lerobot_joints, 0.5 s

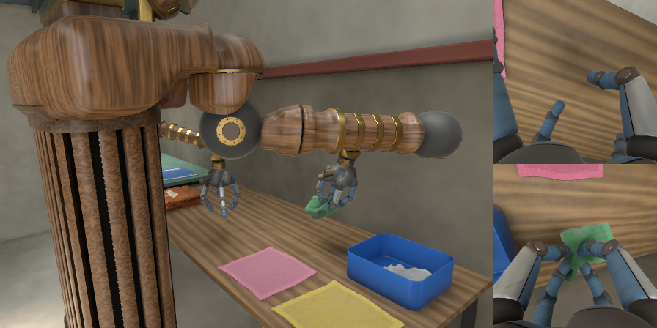R joints 37 86 -99 99 93 -63 20, 700 -39 210, 4 35 -94, 77 59 25, 19, tips 0 -19 176, 20 -1 176, 0 19 176, -16 -2 174. L joints 79 88 -111 131 74 -75 23, 469 376 149, 0 -1 -100, -86 51 0, 67, tips 0 44 179, 146 0 157, 0 -43 179, -146 0 157. Torso joints 380. Base. Camera -314 -770 649, 62 76 -22, 77 -64 -4
{"right_j1.pos": 37.3, "right_j2.pos": 85.9, "right_j3.pos": -99.0, "right_j4.pos": 98.6, "right_j5.pos": 92.8, "right_j6.pos": -62.9, "right_j7.pos": 20.4, "right_grip.pos": 10, "right_thumb_x.pos": 0.0, "right_thumb_y.pos": -19.4, "right_thumb_z.pos": 175.7, "right_index_x.pos": 20.4, "right_index_y.pos": -0.6, "right_index_z.pos": 176.0, "right_middle_x.pos": 0.3, "right_middle_y.pos": 19.2, "right_middle_z.pos": 175.9, "right_ring_x.pos": -16.2, "right_ring_y.pos": -1.8, "right_ring_z.pos": 174.0, "left_j1.pos": 79.4, "left_j2.pos": 88.3, "left_j3.pos": -111.5, "left_j4.pos": 130.8, "left_j5.pos": 74.3, "left_j6.pos": -74.7, "left_j7.pos": 23.4, "left_grip.pos": 35, "left_thumb_x.pos": 0.0, "left_thumb_y.pos": 43.7, "left_thumb_z.pos": 178.8, "left_index_x.pos": 145.7, "left_index_y.pos": 0.0, "left_index_z.pos": 157.5, "left_middle_x.pos": 0.2, "left_middle_y.pos": -43.3, "left_middle_z.pos": 178.8, "left_ring_x.pos": -146.3, "left_ring_y.pos": -0.1, "left_ring_z.pos": 157.1, "t1.pos": 379.6, "forward.pos": 0.0, "left.pos": 0.0, "turn_left.pos": 0.0}

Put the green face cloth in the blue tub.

{"right_j1.pos": 43.4, "right_j2.pos": 86.1, "right_j3.pos": -98.8, "right_j4.pos": 99.5, "right_j5.pos": 94.6, "right_j6.pos": -64.6, "right_j7.pos": 14.4, "right_grip.pos": 2, "right_thumb_x.pos": 0.0, "right_thumb_y.pos": -5.5, "right_thumb_z.pos": 167.6, "right_index_x.pos": -2.1, "right_index_y.pos": 0.0, "right_index_z.pos": 162.4, "right_middle_x.pos": 0.1, "right_middle_y.pos": -2.5, "right_middle_z.pos": 163.4, "right_ring_x.pos": 1.0, "right_ring_y.pos": 0.3, "right_ring_z.pos": 163.5, "left_j1.pos": 79.3, "left_j2.pos": 88.3, "left_j3.pos": -111.6, "left_j4.pos": 130.8, "left_j5.pos": 74.2, "left_j6.pos": -74.7, "left_j7.pos": 23.4, "left_grip.pos": 35, "left_thumb_x.pos": 0.0, "left_thumb_y.pos": 43.9, "left_thumb_z.pos": 178.8, "left_index_x.pos": 145.8, "left_index_y.pos": 0.0, "left_index_z.pos": 157.4, "left_middle_x.pos": 0.2, "left_middle_y.pos": -43.9, "left_middle_z.pos": 179.1, "left_ring_x.pos": -146.9, "left_ring_y.pos": -0.1, "left_ring_z.pos": 156.9, "t1.pos": 380.2, "forward.pos": 0.0, "left.pos": 0.0, "turn_left.pos": 0.0}
